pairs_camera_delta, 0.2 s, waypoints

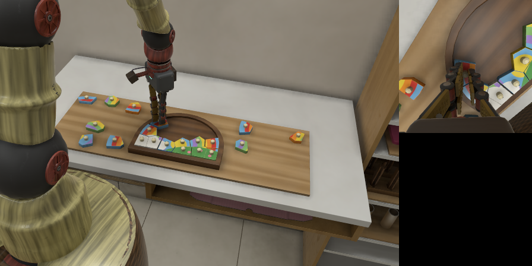R -120 -49 1151, -5 75 66, 49 60 -64, 9. Base. Camera 792, 5 -74 -67

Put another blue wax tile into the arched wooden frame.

position x=-4 y=+2 z=+2 grip=-9 | base forward=+0 left=+0 turn_left=+0.0
